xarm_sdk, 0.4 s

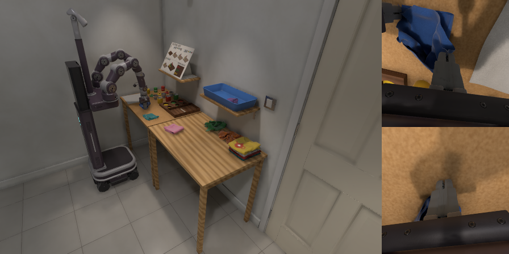R 407 -71 14, 1 3 -100, -100 2 -1, 2. L 454 59 91, -1 -14 -99, 1 99 -14, 2. Base. Camera -320 -1964 951, 49 71 -50, 83 -56 2
right.set_servo_cartesian([406.6, -70.6, 13.8, -179.5, 1.8, -90.9])
right.set_gripper_position(16)
left.set_servo_cartesian([453.8, 59.0, 90.7, -172.2, -0.6, 179.1])
left.set_gripper_position(17)
base.move(0.0, 0.0, 0.0)

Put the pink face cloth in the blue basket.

right.set_servo_cartesian([405.9, -70.9, 17.5, -179.7, 1.7, -90.8])
right.set_gripper_position(33)
left.set_servo_cartesian([454.1, 58.8, 90.6, -172.1, -0.6, 179.1])
left.set_gripper_position(18)
